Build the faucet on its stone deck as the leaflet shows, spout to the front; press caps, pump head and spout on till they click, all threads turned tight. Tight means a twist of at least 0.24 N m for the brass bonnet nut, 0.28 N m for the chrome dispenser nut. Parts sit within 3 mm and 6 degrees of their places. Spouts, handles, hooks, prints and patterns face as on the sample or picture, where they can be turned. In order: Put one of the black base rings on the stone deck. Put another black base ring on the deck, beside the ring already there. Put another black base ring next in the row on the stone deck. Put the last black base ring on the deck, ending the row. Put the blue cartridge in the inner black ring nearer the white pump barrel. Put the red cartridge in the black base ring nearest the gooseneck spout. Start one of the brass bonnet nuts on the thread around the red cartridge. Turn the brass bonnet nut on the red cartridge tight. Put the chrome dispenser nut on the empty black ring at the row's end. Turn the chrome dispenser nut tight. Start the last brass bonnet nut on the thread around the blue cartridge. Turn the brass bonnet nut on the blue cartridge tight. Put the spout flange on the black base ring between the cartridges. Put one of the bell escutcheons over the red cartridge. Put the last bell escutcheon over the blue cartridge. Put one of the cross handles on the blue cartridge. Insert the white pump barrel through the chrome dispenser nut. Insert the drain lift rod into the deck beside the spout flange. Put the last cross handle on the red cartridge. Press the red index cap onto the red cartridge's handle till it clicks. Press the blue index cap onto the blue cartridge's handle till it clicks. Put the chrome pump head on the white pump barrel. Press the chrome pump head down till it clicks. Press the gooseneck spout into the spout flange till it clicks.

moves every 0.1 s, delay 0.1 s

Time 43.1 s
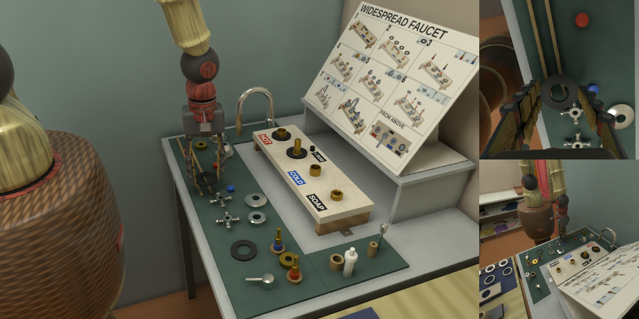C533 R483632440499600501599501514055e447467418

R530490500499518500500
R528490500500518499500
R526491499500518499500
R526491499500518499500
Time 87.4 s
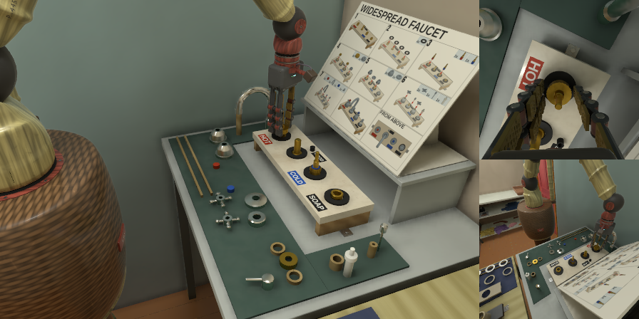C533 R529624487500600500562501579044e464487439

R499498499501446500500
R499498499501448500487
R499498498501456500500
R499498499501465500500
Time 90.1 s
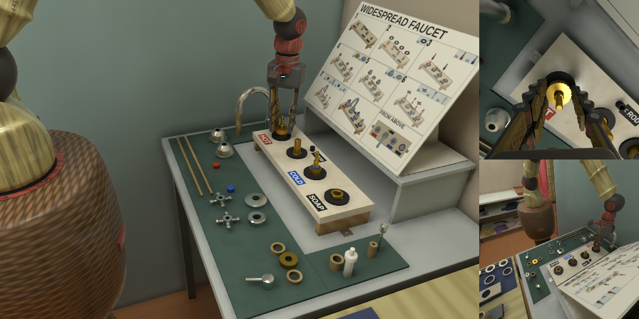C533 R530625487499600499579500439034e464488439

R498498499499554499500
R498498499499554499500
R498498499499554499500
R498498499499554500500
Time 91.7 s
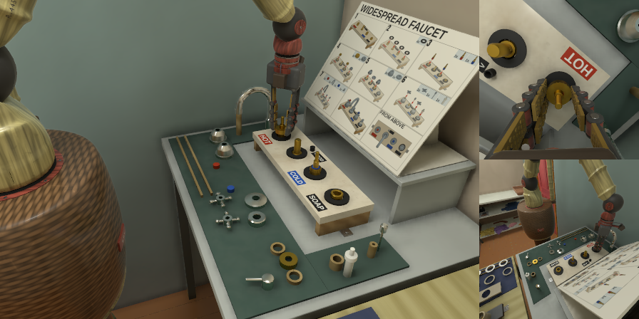C533 R529625487500600500419500558036e464488439

hold
hold
R499498499
hold
hold
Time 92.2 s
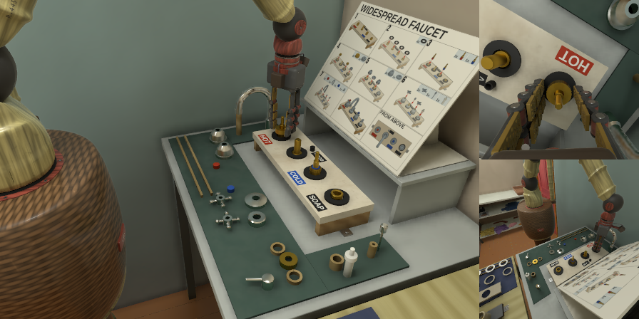C533 R529625487499600500422499563044e464488439

R499498499500486499500
R499498499500471499500
R499498499501459500500
R499498499501451501500
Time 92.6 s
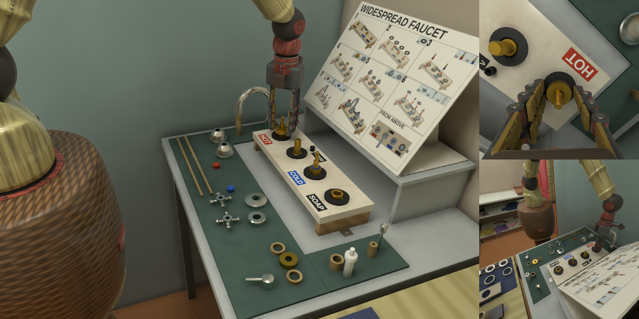C533 R529625487500600500405500530044e464487439

R499498499501447500500
R499498499501446500500
R499498499501446500500
R499498498501446500500
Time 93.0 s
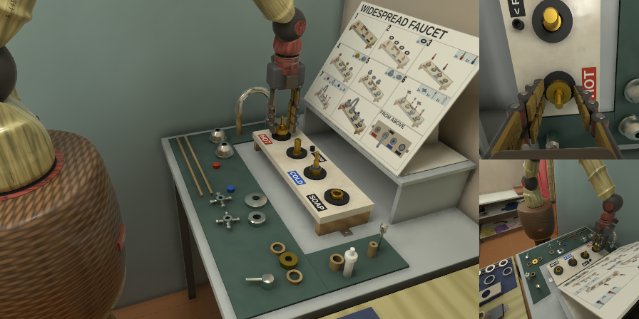C533 R529625487499600501408500462044e464487439

R499498498501446500500
R499498499501446500500
R499498499501446500500
R499498499501446500500
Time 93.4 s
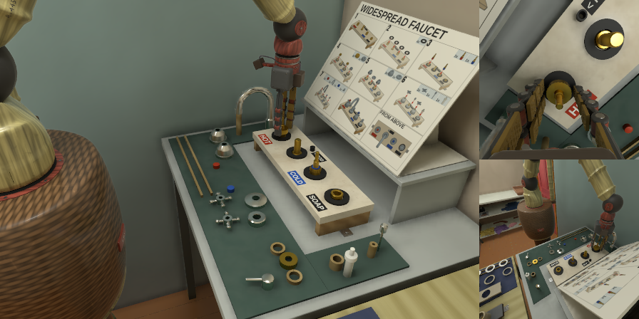C533 R529625487499600501474501403044e464488439

R499498499501446500500
R499498499501446500500
R500498499501446500500
R500498499501446500500
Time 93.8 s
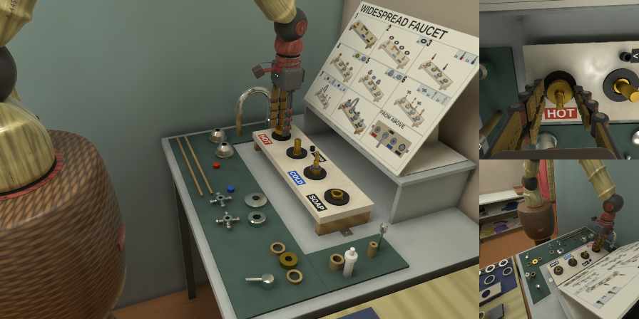C533 R529625487498600501552502415044e465488439

R499498499501446500500
R499498499501446500500
R499497499501446499500
R499498499501447499500
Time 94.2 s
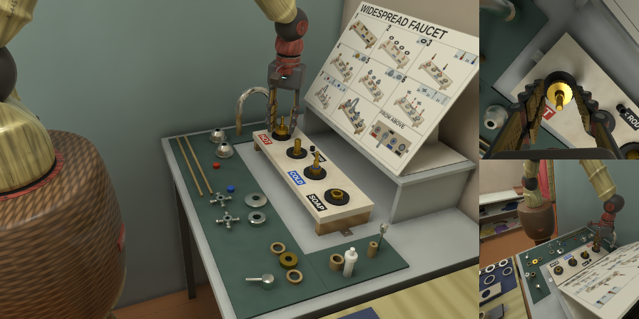C533 R529625487498600500598502479044e465488439

R499498499501447500500
R499498499501446500500
R500498499501446500500
R499498499501446500500
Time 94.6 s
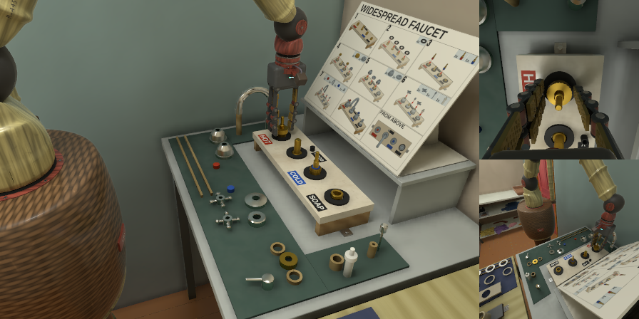C533 R529625487499600500583501556044e465488439

R499498499501446500500
R499498499501446499500
R499498499501446500500
R498498499501447500487
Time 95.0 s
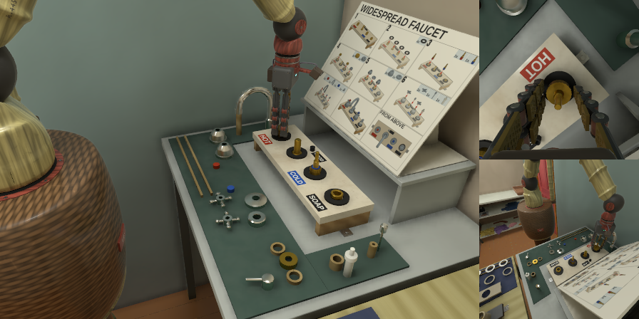C533 R529625487499600499517501599044e464488439

R499498499501455500500
R499498498501466500500
R499498499500481500500
R499498499500493500500
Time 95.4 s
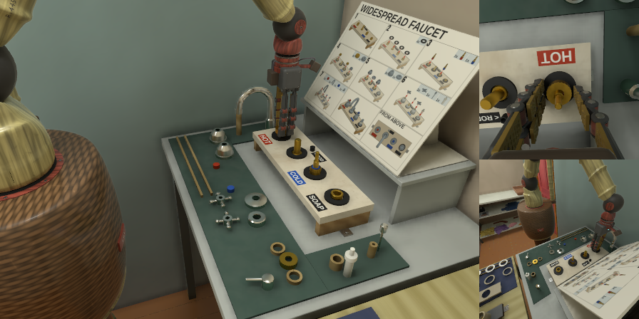C533 R529625487500600500468500595042e464488439

hold
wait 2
R499498499500500500494
hold
Re505500504
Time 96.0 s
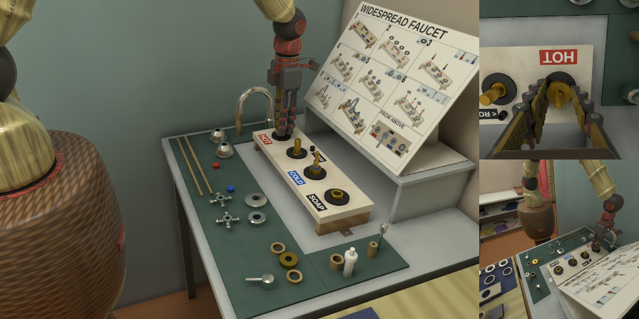C533 R529625487499600500465500594035e464488439

hold
hold
R499498499500514499500
R499499499500529499500
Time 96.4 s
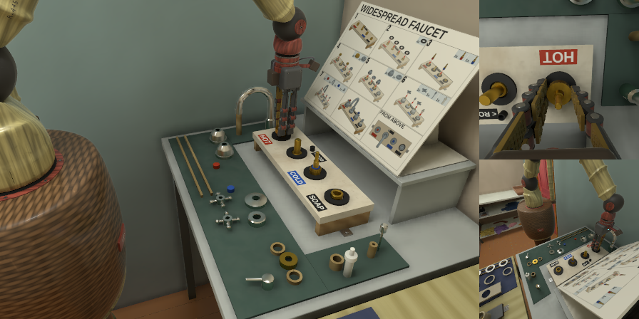C533 R529625487500600500472500596035e464487439

R499499499499541500500
R499499499499549500500
R499499499499553499500
R499499499499554499500
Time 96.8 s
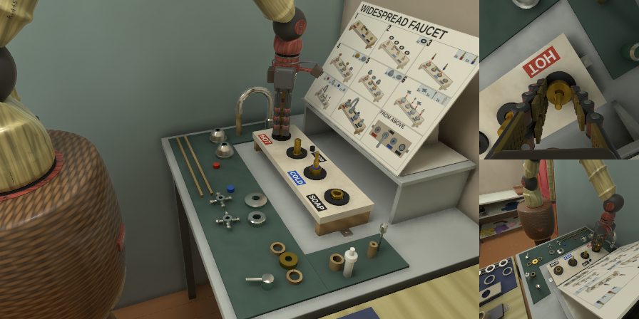C533 R529625487500600500531500595035e465487439

R499498499499554500500
R499498499498554500500
R499498499498554500500
R499498499499554500500
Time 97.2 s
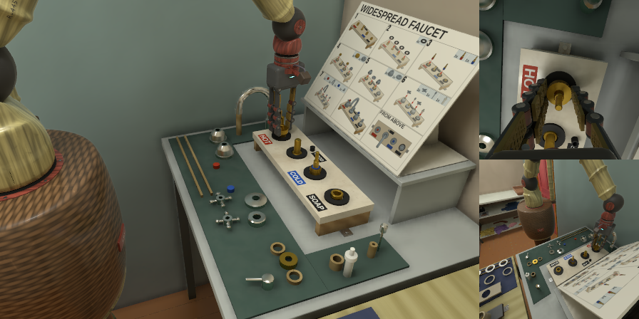C533 R529625487500600499594500534035e464488440

R499498499499554500500
R499498498499554500500
R499498498499555500500
R499498498500555500500
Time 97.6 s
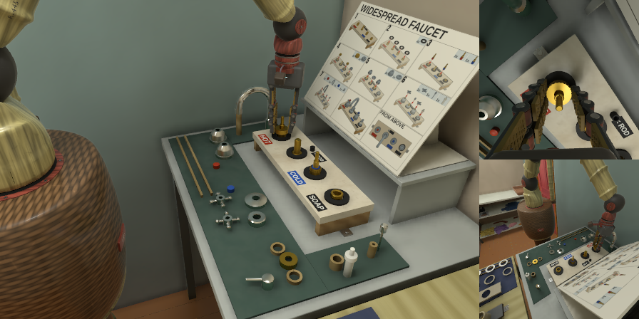C533 R529625487499600499589501455035e465488440

R498498499499554500500
R498498499499554500500
R498498499499554499500
R498498499499554499500
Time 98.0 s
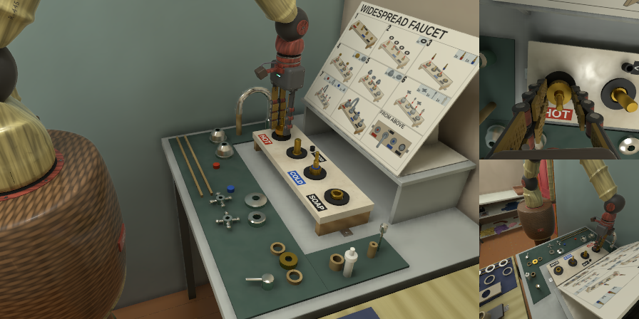C533 R530625487498600500529501404035e465488439

R498498499498554499500
R498498499498554500500
R498498499498554500500
R498498499499554500500
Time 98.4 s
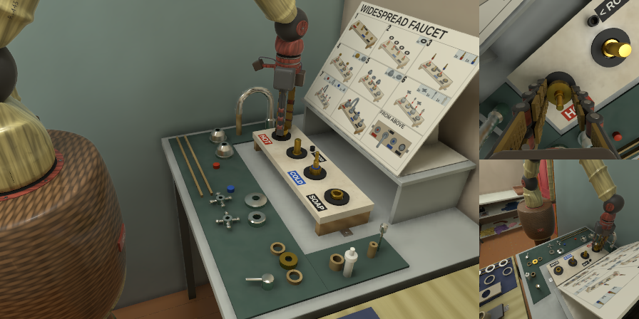C533 R530625487498600501451500413035e465488439

R498498499499554500500
R498498499498554500500
R498498499498554500500
R498498499499554500500
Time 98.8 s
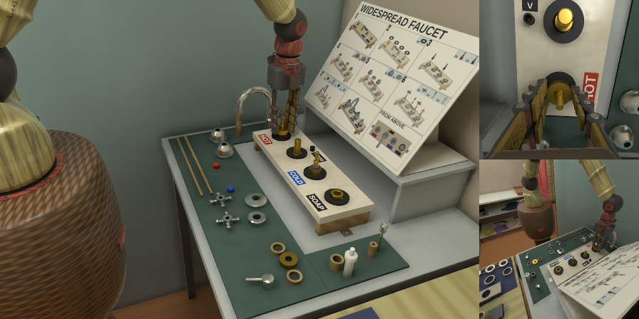C533 R530625487499600501406499466035e465488439

R499498499499554500500
R499498499499553500510
R499498499499545500509
R499498499499535500500
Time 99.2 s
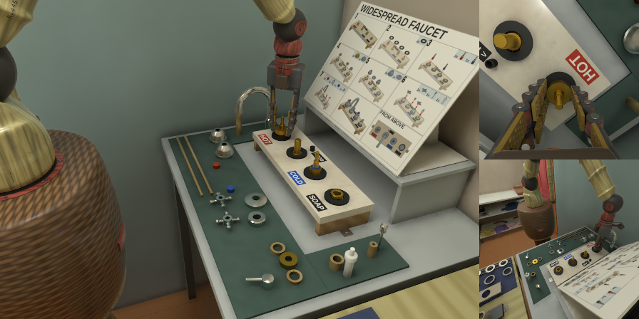C533 R529625487499600501413499549035e465487439

R499498499499520500500
hold
hold
hold
